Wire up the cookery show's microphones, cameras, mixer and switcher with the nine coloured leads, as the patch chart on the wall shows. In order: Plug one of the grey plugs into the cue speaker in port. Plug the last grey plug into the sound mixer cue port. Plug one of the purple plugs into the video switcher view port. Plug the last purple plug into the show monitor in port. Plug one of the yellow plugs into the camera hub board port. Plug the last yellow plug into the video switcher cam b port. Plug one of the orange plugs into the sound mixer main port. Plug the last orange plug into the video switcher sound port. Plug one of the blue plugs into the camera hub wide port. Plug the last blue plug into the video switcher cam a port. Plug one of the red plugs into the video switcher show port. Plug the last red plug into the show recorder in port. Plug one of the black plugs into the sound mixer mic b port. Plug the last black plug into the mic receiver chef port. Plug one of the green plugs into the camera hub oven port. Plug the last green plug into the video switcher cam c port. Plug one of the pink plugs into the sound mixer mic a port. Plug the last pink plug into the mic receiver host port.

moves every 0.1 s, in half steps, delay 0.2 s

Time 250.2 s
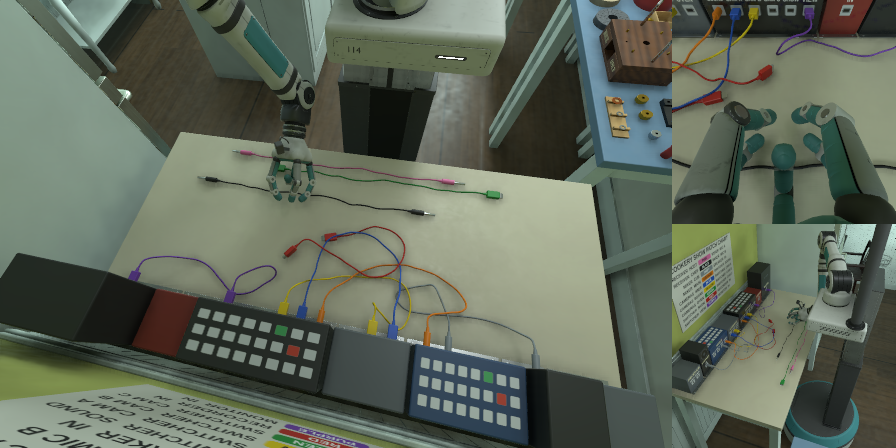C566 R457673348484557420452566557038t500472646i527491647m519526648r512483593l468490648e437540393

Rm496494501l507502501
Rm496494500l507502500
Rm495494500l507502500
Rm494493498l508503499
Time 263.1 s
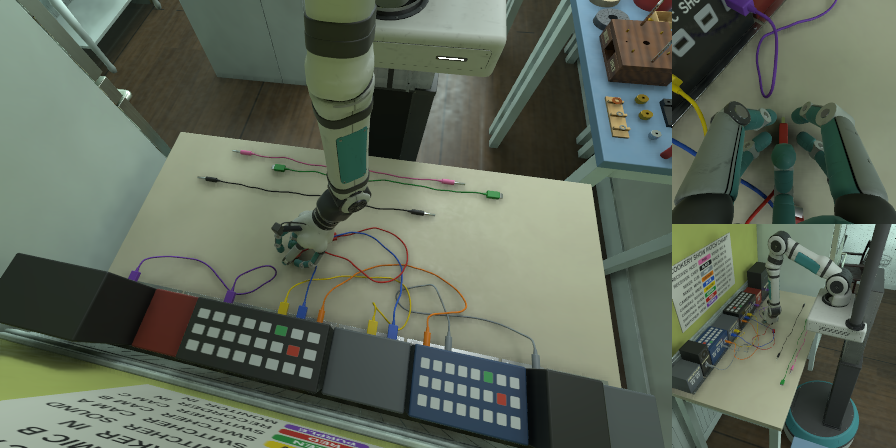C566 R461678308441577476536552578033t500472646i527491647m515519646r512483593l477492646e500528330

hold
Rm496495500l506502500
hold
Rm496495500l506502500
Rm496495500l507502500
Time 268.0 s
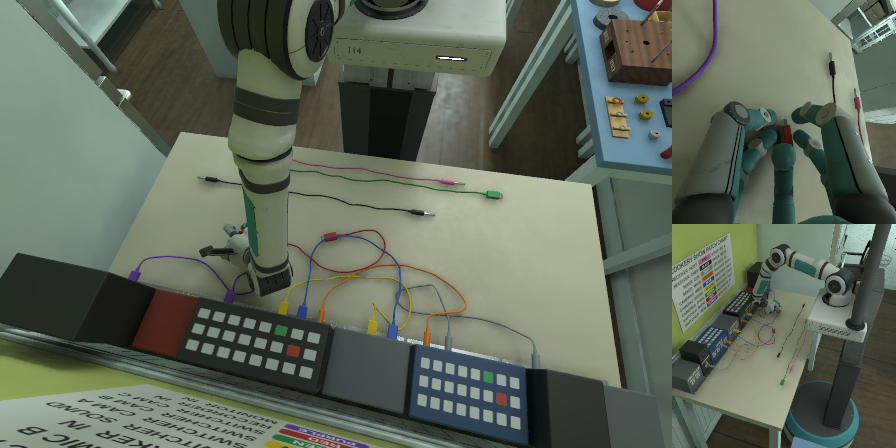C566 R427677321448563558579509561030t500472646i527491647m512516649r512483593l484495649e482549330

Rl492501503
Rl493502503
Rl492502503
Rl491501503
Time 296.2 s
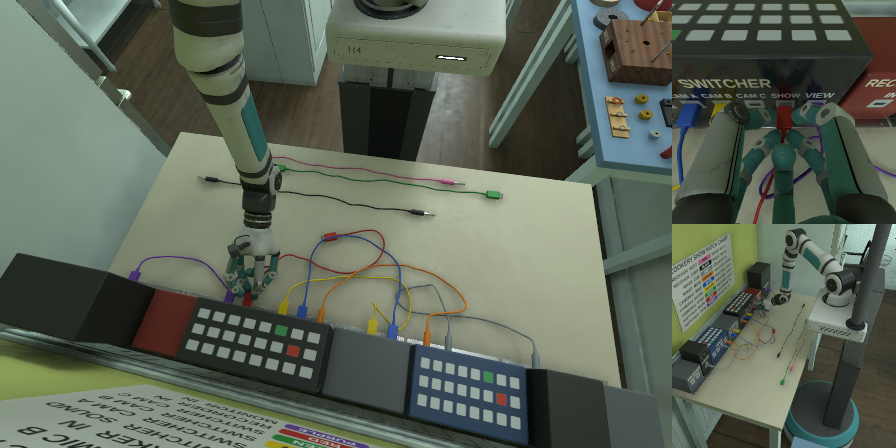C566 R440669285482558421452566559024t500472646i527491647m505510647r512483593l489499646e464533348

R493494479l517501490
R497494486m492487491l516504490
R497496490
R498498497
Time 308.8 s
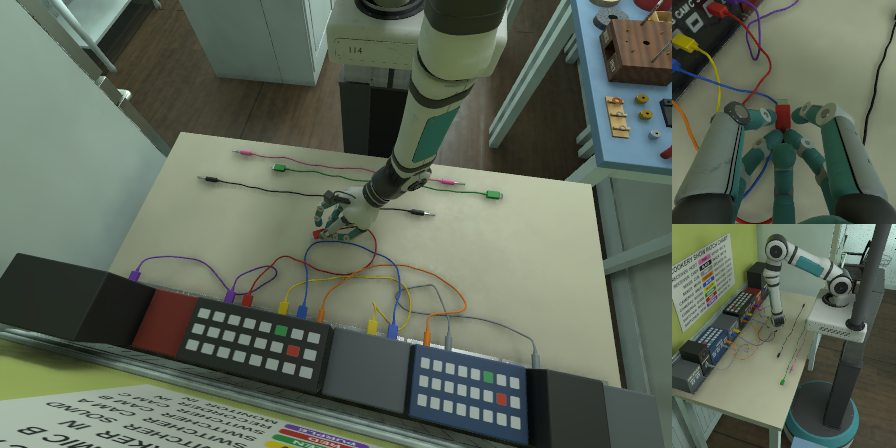C566 R481668320432570478536558573021t500472646i527491647m504506644r512483593l492497644e523523330

R420480487494466510500
R418480488493466513500
R418480488492464511500
R418482488494464510500
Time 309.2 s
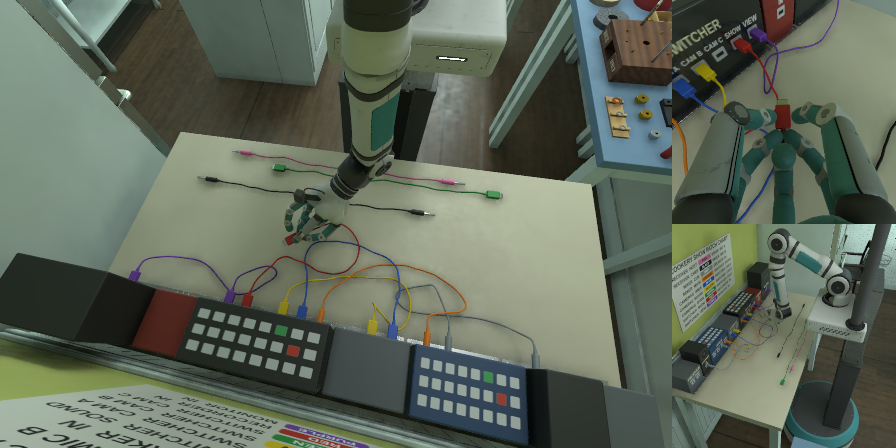C566 R464664316435564459513563577021t500472646i527491647m504506644r512483593l492497644e502523332

R415486487493464508500
R413492487494464506500
R411498488496464502500
R411502488498462501500
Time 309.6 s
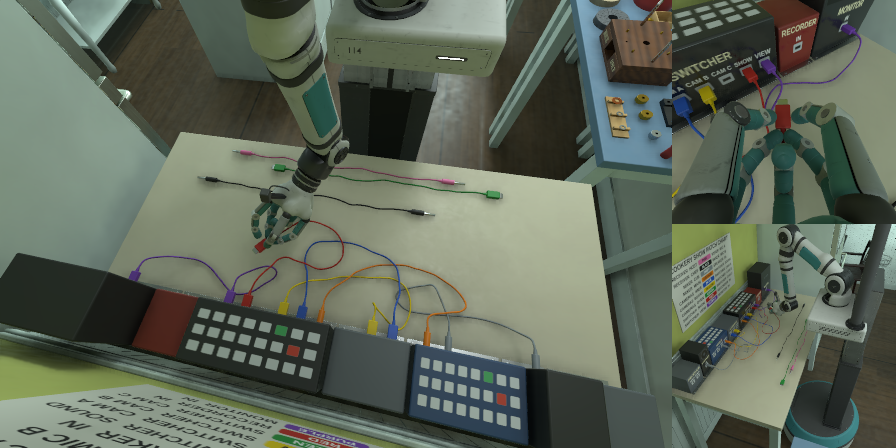C566 R446661313445558440489566574021t500472646i527491647m504506644r512483593l492497644e476523343

R410504486498462501500
R410504486500462500500
R412504485500464500500
R413506484500466500500
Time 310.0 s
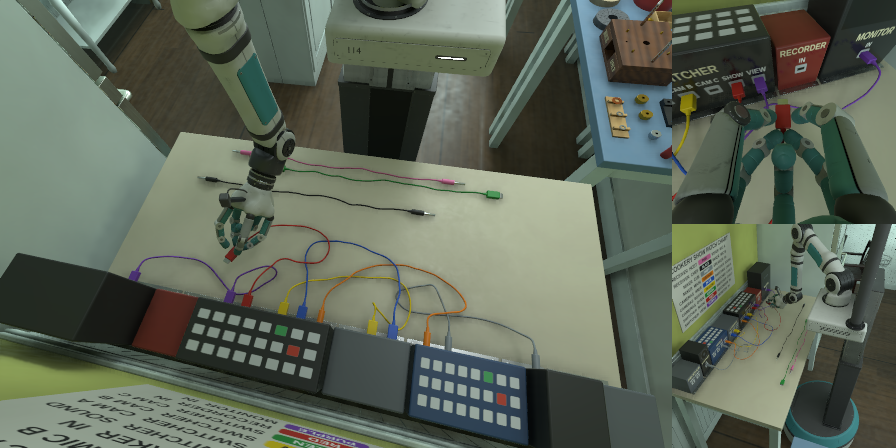C566 R428662309463557427468566568021t500472646i527491647m504506644r512483593l492497644e458524360

R422508484500468500500
R438508484500474500500
R458512482500482500500
R478514476
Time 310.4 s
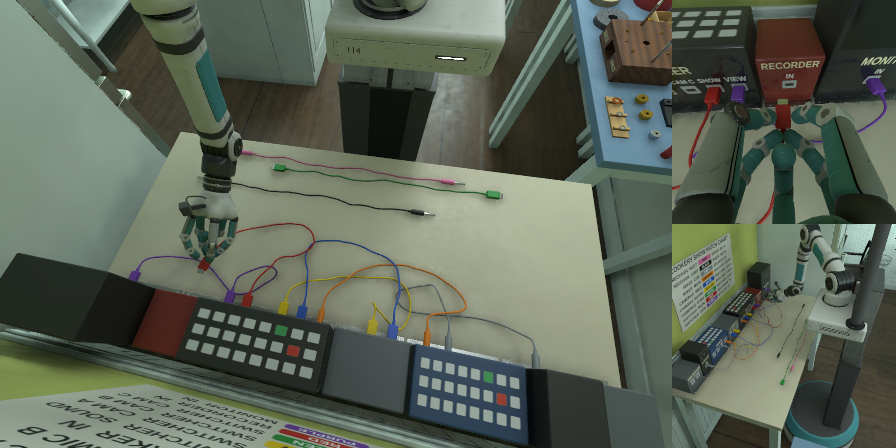C566 R412664305480557421454566559021t500472646i527491647m504506644r512483593l492497644e449530369

R491514475500498500500
R497512479
R498508485
R501504493
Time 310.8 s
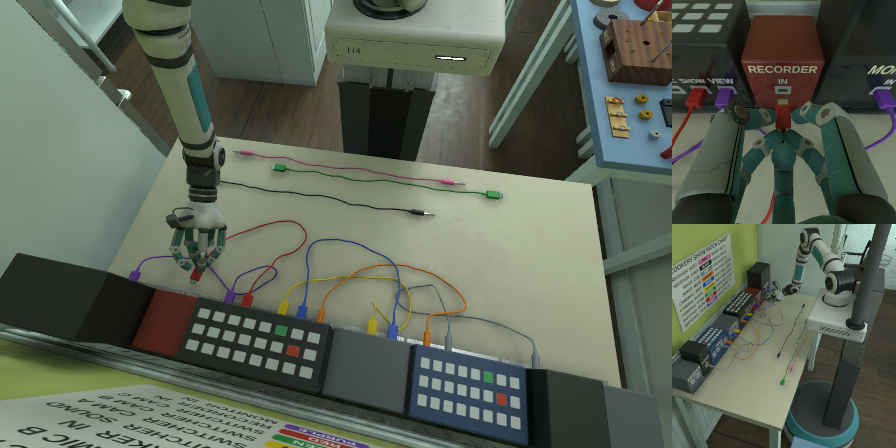C566 R408668299483558420452566557021t500472646i527491647m504506644r512483593l492497644e448535367

hold
hold
R503498501
hold
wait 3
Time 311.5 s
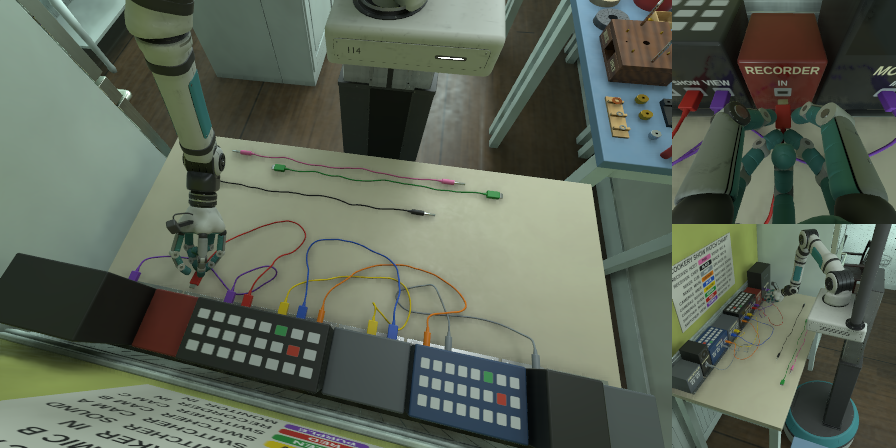C566 R408668298483558420452566558021t500472646i527491647m504506644r512483593l492497644e448536366

R503496501
R504496500
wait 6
R502498499504500498500
R500498496508500498500
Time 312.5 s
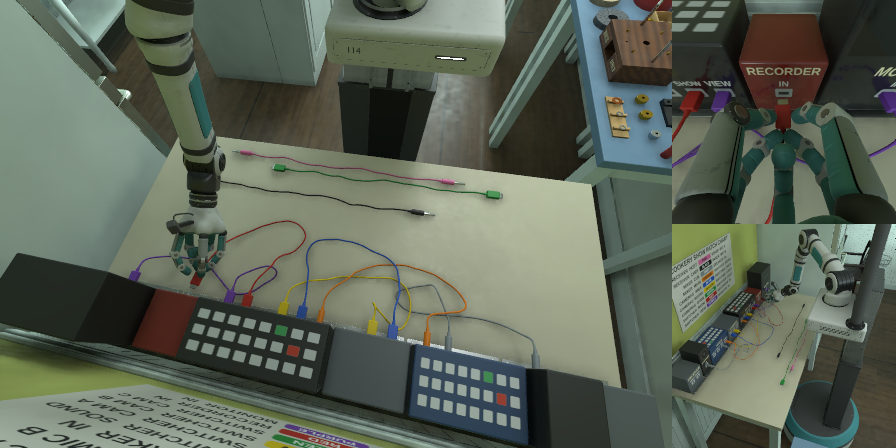C566 R408668298483558420452566558021t500472646i527491647m504506644r512483593l492497644e448536366

R498498488512500498500
R498500483516502496500
R498498483514502497500
R498496483511502499500
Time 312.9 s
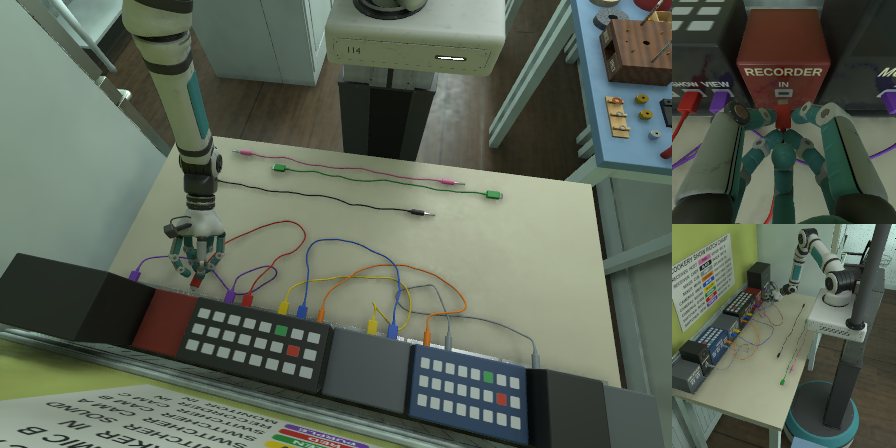C566 R408669296484563424453563562021t500472646i527491647m504506644r512483593l492497644e450534364

R498496488
R500498491502500499500
R501498493
R501496493
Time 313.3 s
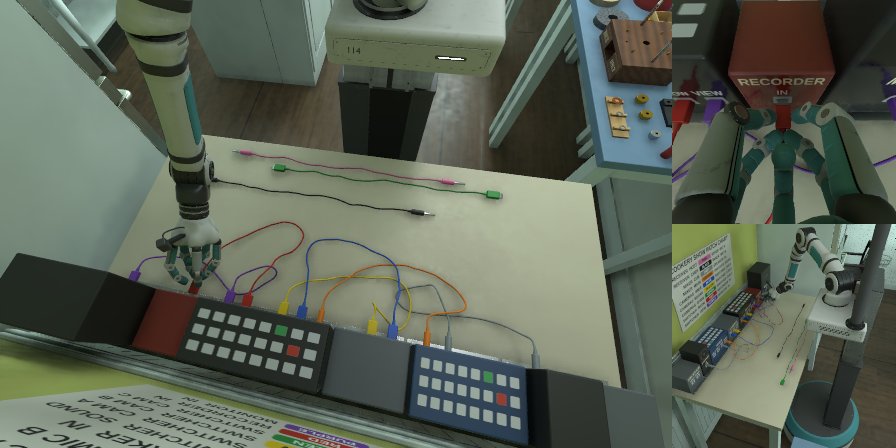C566 R407669293484568429455559567022t500472646i527491647m504506644r512483593l491498644e452533362

hold
hold
hold
R500496496
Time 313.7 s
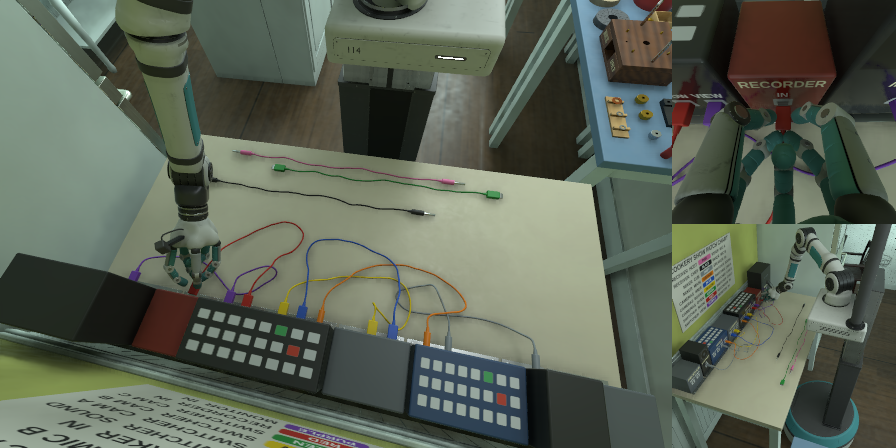C566 R407669292485569429455559567022t500472646i527491647m503507644r512483593l491499644e452533362

R498496492
R498494488
R498494483
R498494480l509501495
R496494480m498490495l510499495
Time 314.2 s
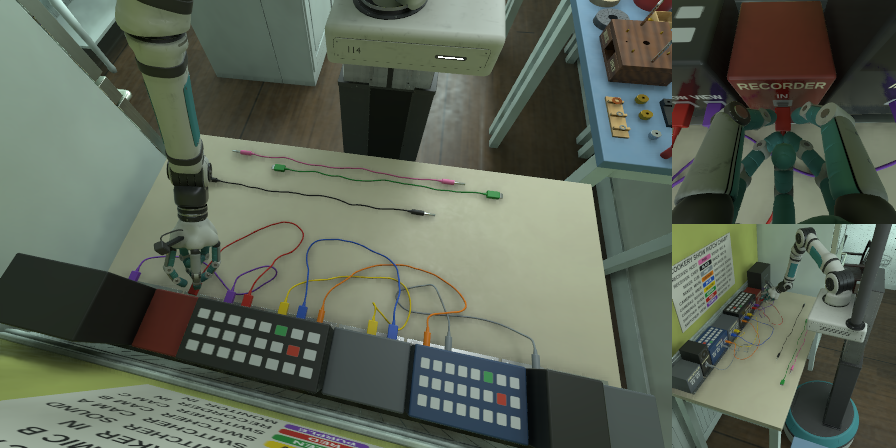C566 R407669292485569429455559567023t500472646i527491647m501509644r512483593l489501644e452533361

R497494481l510497495
Rm501489495
R499496489
R499496494
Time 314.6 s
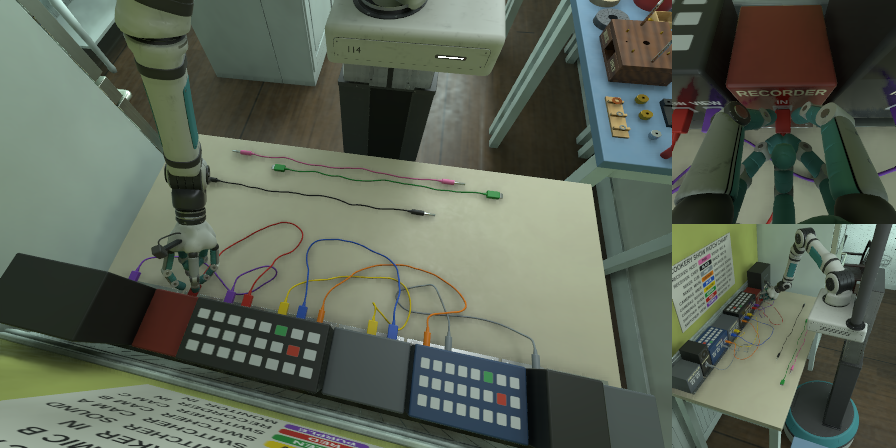C566 R406668290485569429455559567023t500472646i527491647m499509644r512483593l489502644e453534360

R501498497
R502498504
R503498505
R502498504l507501496
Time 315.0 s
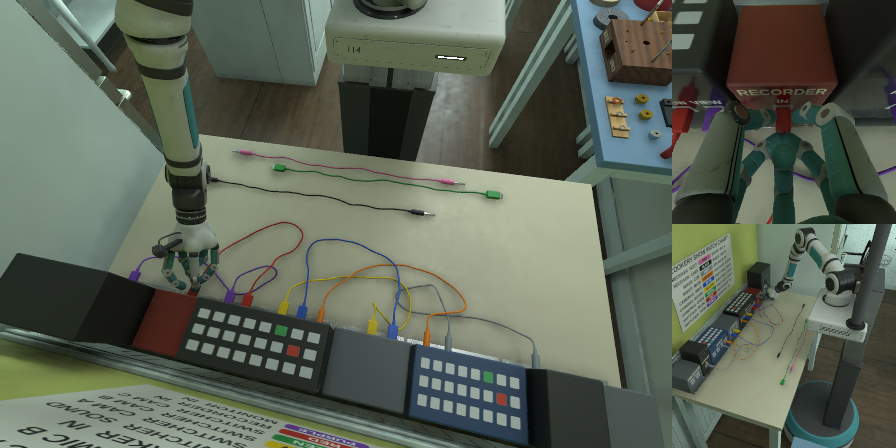C566 R407669291485569429455559567022t500472646i527491647m502507643r512483593l491500643e452534361

R502498504m496495496l505502496
hold
Rl505503497
hold
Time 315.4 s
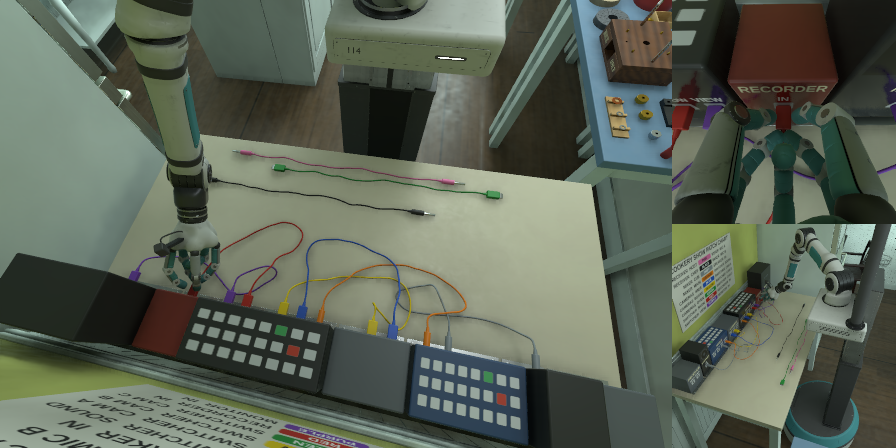C566 R407669291485568429455559567021t500472646i527491647m503505643r512483593l493498643e452534361

Rm496496497
hold
Rm504506501l493498500
R501498502
hold
Rm503504502l496498502
Rm501501502l501500502
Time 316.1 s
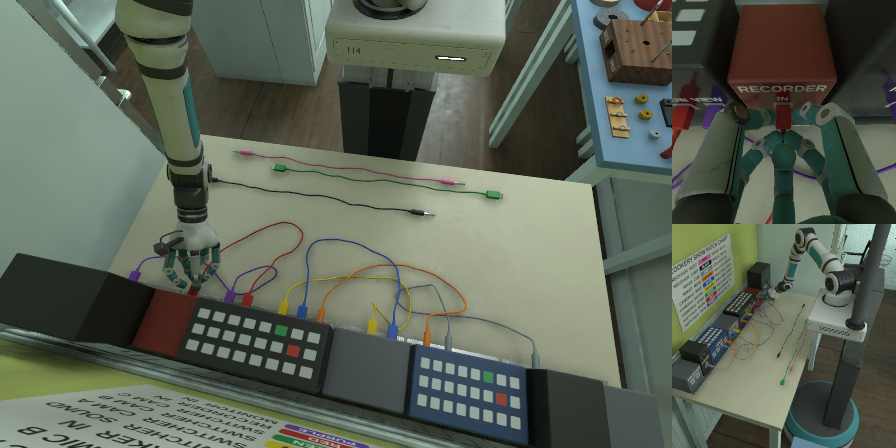C566 R407669291485568429455560567024t500472646i527491647m506509643r512483593l488496643e452534361

Rm500499502l504501501
hold
Rl502501501
Rl499500502
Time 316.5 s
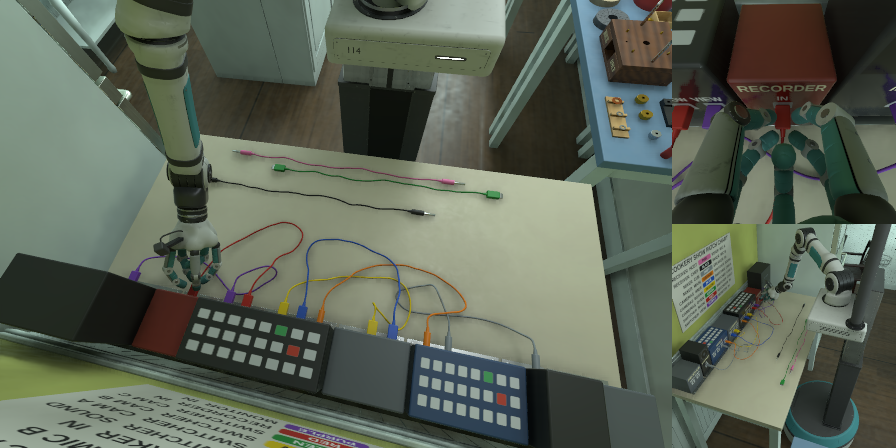C566 R407669291485568429455560567026t500472646i527491647m508511646r512483593l488496645e452534361

Rl499500502
Rm500500501l499500502
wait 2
R502490504l501500499
R502482508
R503472514498504501500
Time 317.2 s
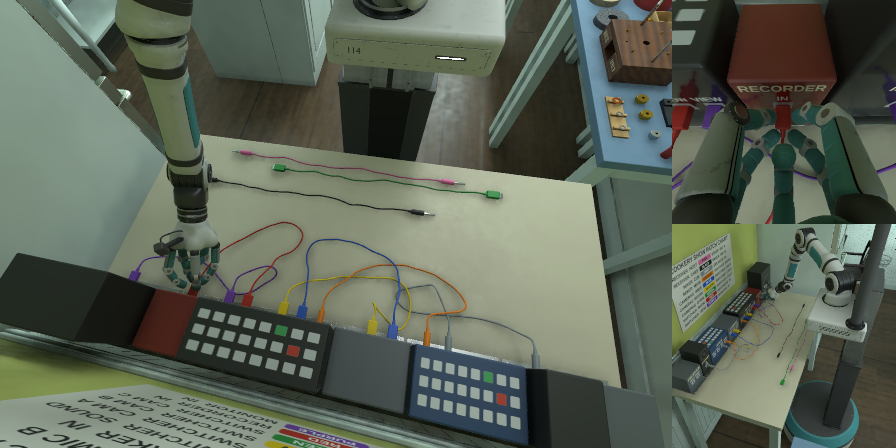C566 R407669291485568429455560567025t500472646i527491647m507510647r512483593l488496647e452533361

R503466519496508502500
R505464525495514503500
R503468530493522504500
R502472533491528505500
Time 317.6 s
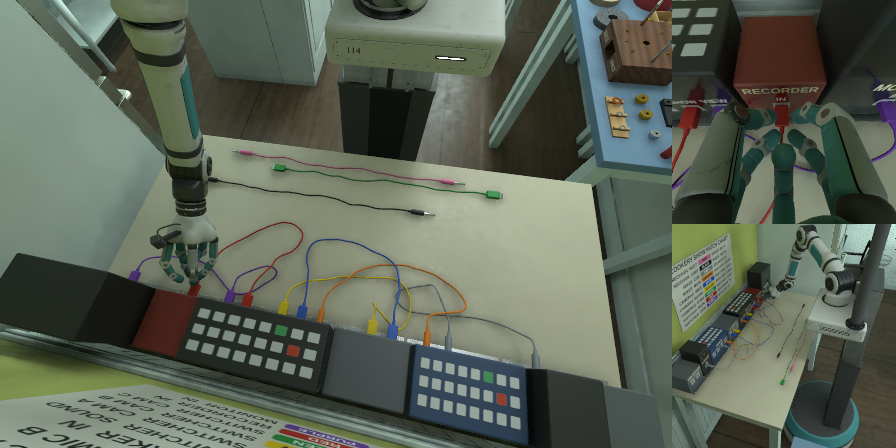C566 R407663294481567428457560567025t500472646i527491647m507510647r512483593l489496646e454527364

R501476534489530506500
R500480532491530505500
R500484530491528505500
R500486521493522504500
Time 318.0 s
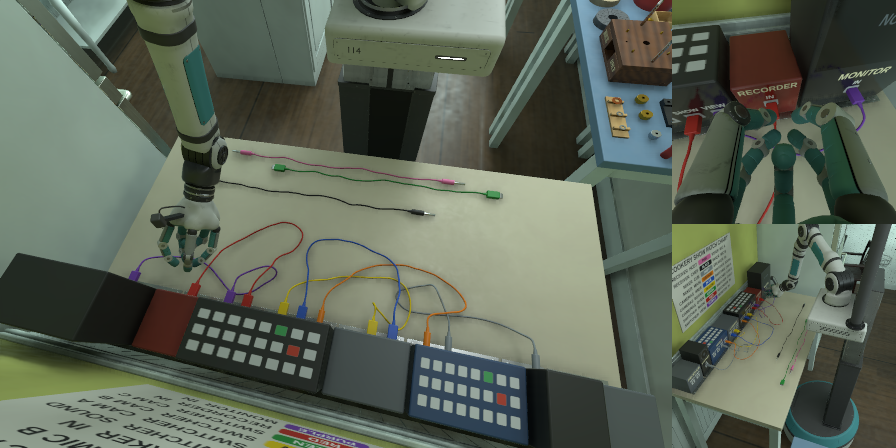C566 R406657301464561430470564571025t500472646i527491647m507510647r512483593l489496646e456522364

R500490516496514502500
R500494509498506501500
hold
hold
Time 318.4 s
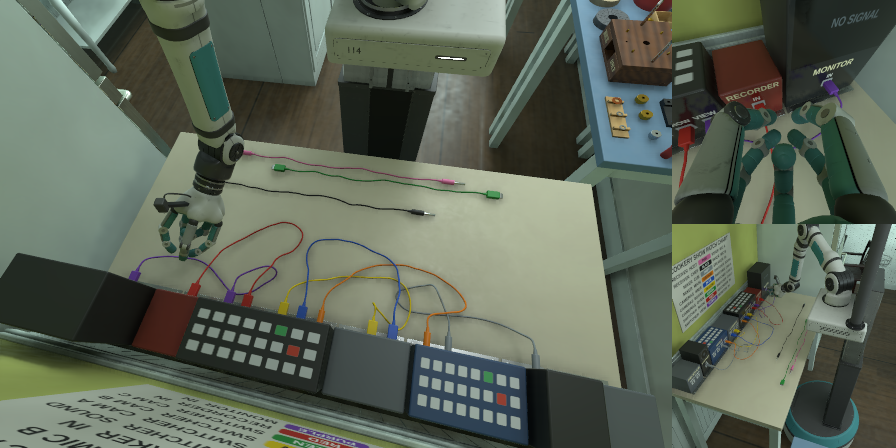C566 R406655306454558433478566572025t500472646i527491647m507510647r512483593l489496646e457520364

B499500500
B492504500
B478510500
B464516501
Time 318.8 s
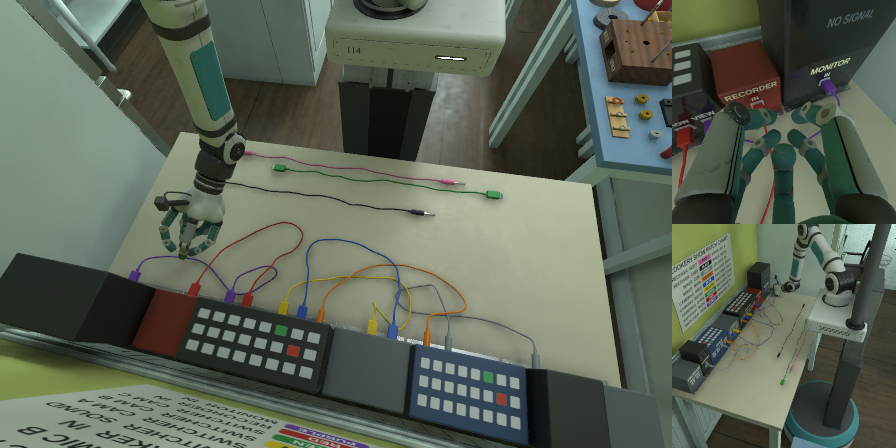C566 R406655306454558433478566572025t500472646i527491647m507510647r512483593l489496646e458520365

B455520501
B453522501
B457520501
B467515500
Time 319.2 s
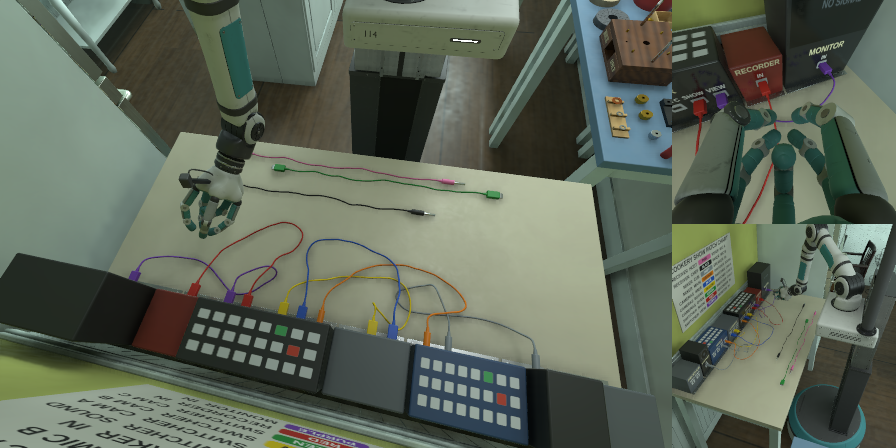C566 R418654323454557433478566572025t500472646i527491647m507510647r512483593l489496646e470520380

B481508500
hold
hold
hold
